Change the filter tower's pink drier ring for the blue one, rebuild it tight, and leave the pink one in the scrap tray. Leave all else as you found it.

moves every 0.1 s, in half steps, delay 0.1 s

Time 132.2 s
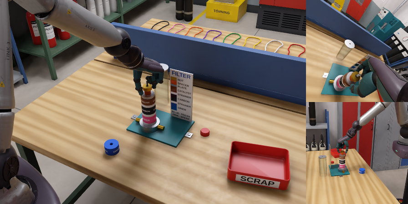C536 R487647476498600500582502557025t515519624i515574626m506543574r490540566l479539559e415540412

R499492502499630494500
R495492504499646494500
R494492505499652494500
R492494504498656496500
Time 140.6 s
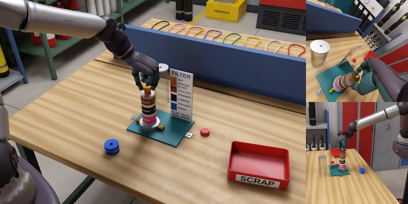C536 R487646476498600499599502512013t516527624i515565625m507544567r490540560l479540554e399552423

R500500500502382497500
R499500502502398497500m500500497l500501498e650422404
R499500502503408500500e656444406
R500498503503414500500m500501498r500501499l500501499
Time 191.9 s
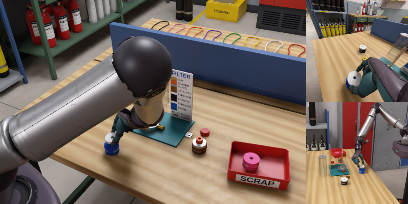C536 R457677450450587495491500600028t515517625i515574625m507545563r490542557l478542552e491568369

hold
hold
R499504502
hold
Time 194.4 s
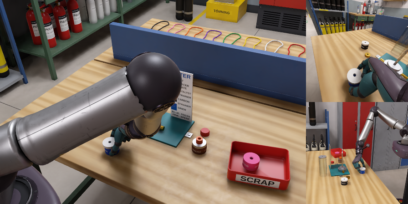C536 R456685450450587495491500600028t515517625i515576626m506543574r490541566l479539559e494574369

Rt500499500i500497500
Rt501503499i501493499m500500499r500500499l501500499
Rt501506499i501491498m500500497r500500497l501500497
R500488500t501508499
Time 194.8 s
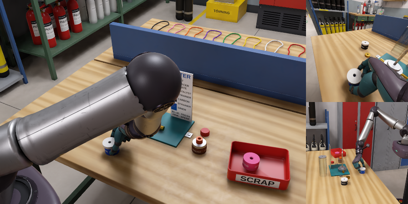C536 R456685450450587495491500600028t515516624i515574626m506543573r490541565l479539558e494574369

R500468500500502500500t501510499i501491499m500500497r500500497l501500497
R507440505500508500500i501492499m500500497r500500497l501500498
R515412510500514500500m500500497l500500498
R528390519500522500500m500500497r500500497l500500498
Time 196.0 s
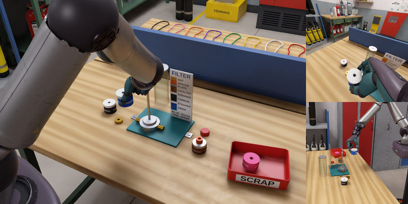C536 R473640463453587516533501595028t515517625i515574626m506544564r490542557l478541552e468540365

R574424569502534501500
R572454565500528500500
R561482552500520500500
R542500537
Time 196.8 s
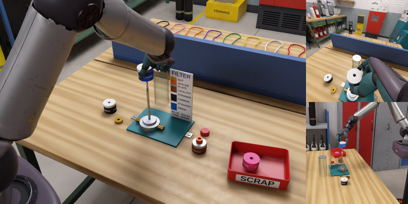C536 R487631476457587525550500586028t515517625i515574626m506544564r490542557l478541552e464539373

hold
hold
R500512500
R503524500
R503536500
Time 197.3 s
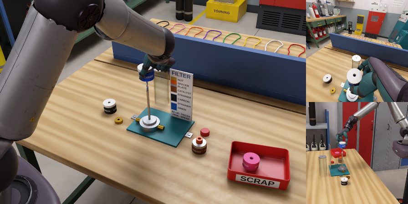C536 R488632476457587525551500586028t515517625i515574626m506544564r490542557l478541552e466540373

R502540501
R500542500
R500546500
R500548500
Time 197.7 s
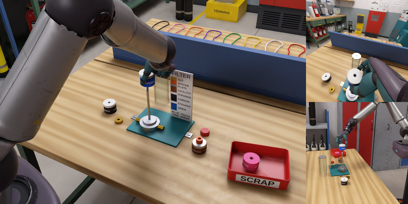C536 R488638476457587525550500586028t515517625i515574626m506544564r490542557l478541552e470543374

R500552500
R500562500
R500574500
R500590500
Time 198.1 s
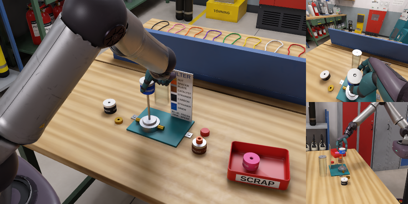C536 R488647476457587525550500586028t516517625i515573626m506544564r490542557l478541552e476549374

R500598500
R500602500
R500600500500500500500
R500586500
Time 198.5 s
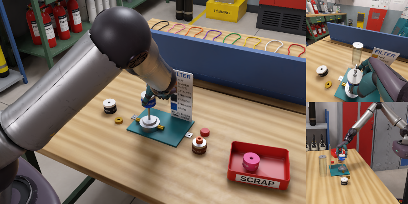C536 R488662476457587525550500586028t516517625i515573626m506544564r490542557l478541552e486561375

R500568500
R500550500
R498538499
hold
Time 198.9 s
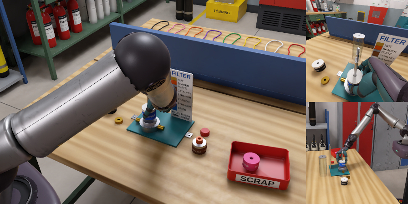C536 R488672476457587525550500586027t516517625i516573626m506544564r490542557l478541552e491569375

hold
hold
hold
hold
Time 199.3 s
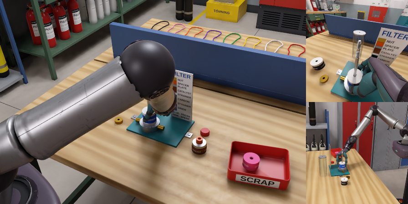C536 R488675476457587525550500586027t516517625i515573626m506544564r490542557l478541552e491571375

Rt499504499i500496499
Rt500499500i500499500
R500498500t500498500i500502500
R500494500t500496500i500504500
R508476496t500492500i500511500m500499503r500500502l500500502
R515460489t500494500i500509500m500500506l500500503
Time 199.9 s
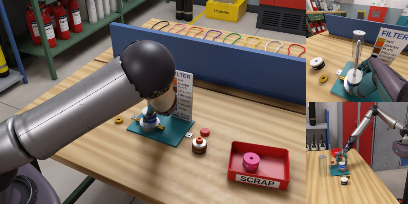C536 R488674476457587525551500586032t516514625i515577626m506544564r490542557l478541552e491570374

R518452478t499498500i500505500m500500506r500498506l500499503
R512454465m500500506r500499504l501497504
R495458438500498500500m500499505r500500504l501498503
R471462416r500500502l501500504
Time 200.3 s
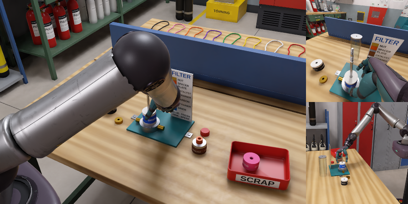C536 R491668472457587525551500586039t515510625i515584626m506544571r490541562l478539556e488564370

R439466406500496500500m500500502r500500502l501500502
R408472416r500500502l500500502
R381480451500496500500r500500502
R366488489500496500500
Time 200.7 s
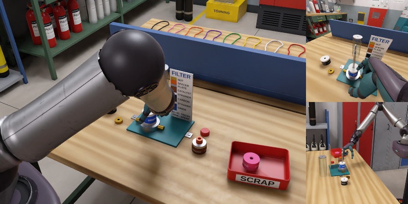C536 R482662459457587525549500587039t515510625i515584626m506543574r490541565l479539559e486558356

R367498534499494502500
R373508567
R389518596499494502500e509528609
R405524614e505538626
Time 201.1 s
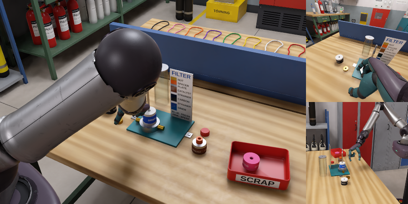C536 R462662464456587524547500588039t515510625i515584626m506543574r490541566l478539560e486560365

R429532629500496500500
R449540635500496500500
R474546638501496498500
R492550634
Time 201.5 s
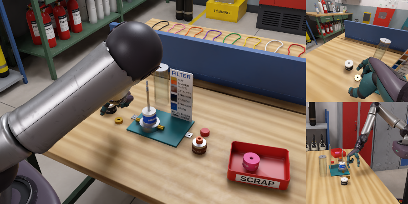C536 R451667483455586522545501589039t515510625i515584626m506543574r490541566l478539560e485566386

R508546611501498498500
R516536582
R516524550
R512514528
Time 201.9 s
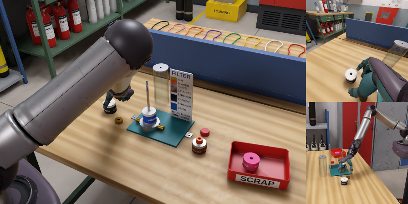C536 R452674500455586522544500590039t515510625i515584626m506543574r490541566l478539560e481571400

hold
R504504505
hold
hold
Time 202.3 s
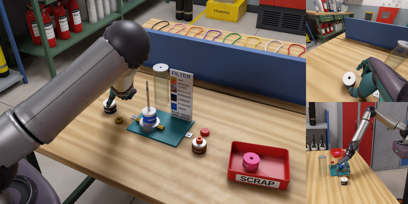C536 R454675502455586522544500590039t515510625i515584626m506543574r490541566l478539560e481573402

hold
hold
R488520506
R479538510
R471550514
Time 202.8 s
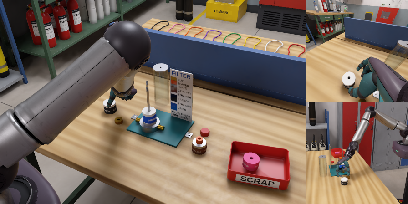C536 R453677503455587522544500590039t515510625i515584626m506543574r490541566l478539560e482575403

R474548513
R479536510
R487524505
hold
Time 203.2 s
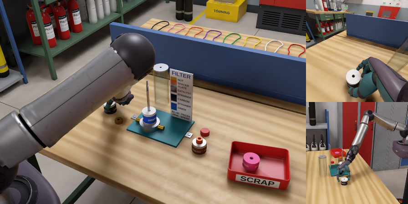C536 R450684505455587522544500590039t515510625i515584626m506543574r490541566l478539560e483582405

hold
hold
Rt500505500i500495500
Rt500511500i500489500
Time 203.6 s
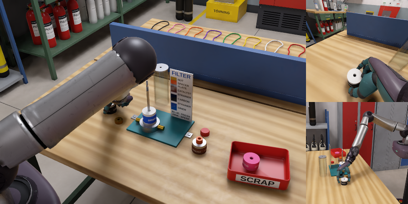C536 R449685505455586522544500590039t515510625i515584626m506543574r490541566l478539560e483583405

Rt500511500i500489500
Rt500510500i500489500
Rt500499499i500497499
Rt500503499i500493498m500500498r500500498l501501498
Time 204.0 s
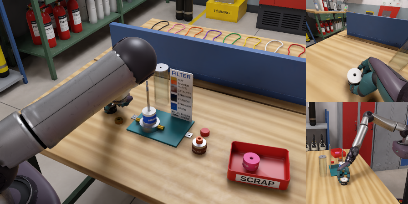C536 R449685505455586522544500590026t515518625i515575626m506543574r490541566l478539560e483583405

R500496500t501506498i501492498m500500497r500500497
R500476500t501510499m500500497l501500497
R502450497m500500497r500500497l501500497
R508418486m500500497r500500497
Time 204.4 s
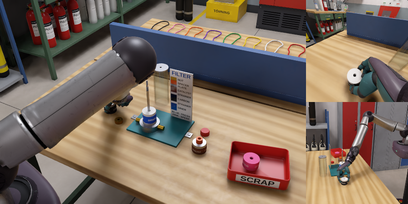C536 R449683505455586522544500590026t515517624i515573625m506544571r490541563l479539557e482580405

R517390475500502500500t500508499i500492499m500500497r500500497l500500498
R528372463m500500497r500500497l500500498
R535364456500504500500
R546366452498504499500i501492499m500500497r500501497l500501498
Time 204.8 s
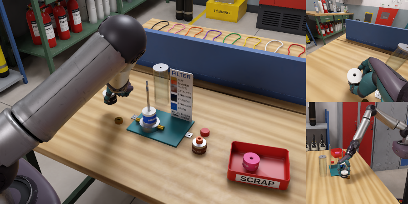C536 R452667501455586523545500590026t515518624i515574625m506544567r490540560l479539554e475561399

R555368449498506499500e411372443
R568374448e411388443
R578380445499506502500m500501498r500501499l500501499e421408442
R588392440e436430441
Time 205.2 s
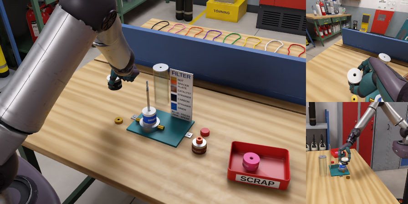C536 R461647493456587523547500588026t515518624i515574625m506544565r490541557l478540552e462543390

R598404437500504500500e454448444
R605426434500504500500
R605448434500504500500
R588474444
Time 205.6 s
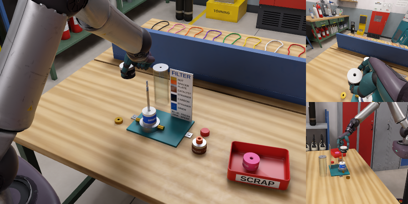C536 R476632484457587525549500587027t515518624i515574625m506545563r490542557l478541552e457536381

R564494457
R538506473
R523508484
hold
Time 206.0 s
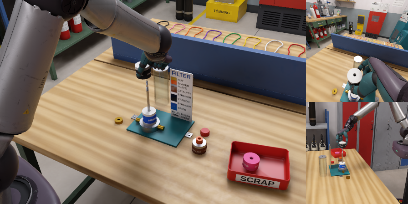C536 R486631477457587525550500587027t515518624i515574625m506545563r490542557l478541552e459537378

R505502496
hold
hold
hold
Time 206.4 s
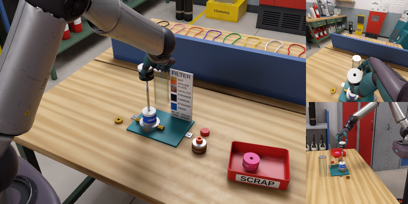C536 R487631476457587525550500587027t515518624i515574625m506545563r490542557l478541552e459537378

R500514500
R500526500
R501538498
R498544499
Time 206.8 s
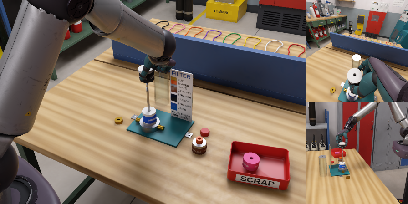C536 R488634476456587525550500587027t515518624i515574625m506545563r490542557l478541552e461538378

R498550499t499507499
R497556500
R498564499500502500500
R500572500
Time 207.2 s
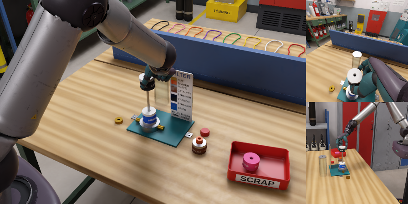C536 R488643476456586525550500587027t514518624i515574625m506545563r490542557l478541552e467542379

R498586499
R500596500
R498590499
R498578499
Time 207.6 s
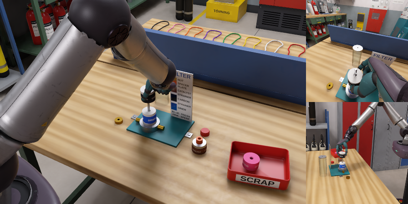C536 R488656476456586525550500586027t514518624i515574625m506545563r490542557l478541552e477551379

R498558499
R498542499
R500526500
hold
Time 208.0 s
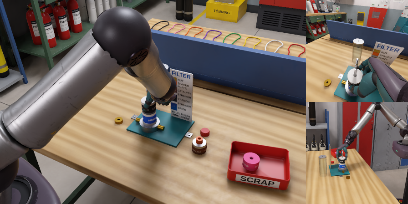C536 R488664476456586525551500586027t514518624i515574625m506545563r490542557l478541552e483558378

hold
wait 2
R498498499t500504500i501496500
Rt499500500i500501500
R498496499t500498500i500502500
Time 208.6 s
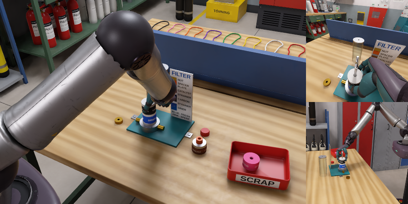C536 R488665476457587525551500586027t515518624i515574626m506545563r490542557l478541552e483559378

R500494500t500496500i500504500
R506478495t500492500i500509500m500499503r500500502l500500502
R514464490t500494500i500507500m500500506r500500504l501498503e473466503
R523458484m500499507r500499503l501498505
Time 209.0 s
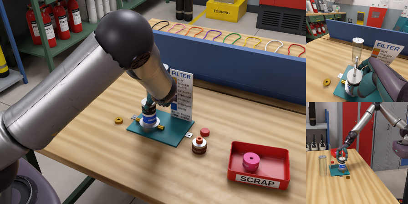C536 R488663475457587525551500586036t514512624i515581626m506544565r490542558l478541553e481557378

R529464479500498500500m500500506r500497504
R544482465m500500505r500498504l500500504
R560498449500496500500m500500503l500500502
R577512432500494500500m500500502r500500502l500500502
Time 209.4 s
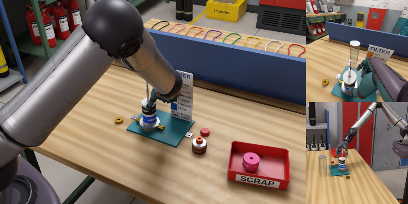C536 R494658472457587525550500587039t515510624i515583626m506544573r490539563l479539558e479553376

R589520421500492500500r500500502
R601520419500490500500
R608518419500490500500r500501501
R614518431500488500500
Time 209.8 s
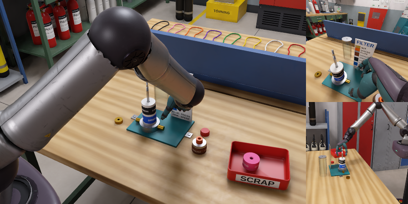C536 R508661460456586523546500589039t515510624i515583626m506544574r490539566l479539559e484557371

R616526439500490500500
R609540445498490499500
R598552447498492499500
R575552455498494499500
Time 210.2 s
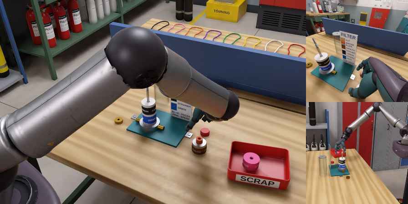C536 R525665450454586521541500591039t515510624i515583626m506544574r490540566l479539559e490567370

R554542465500496500500
R530528477
R516516487
R507510493
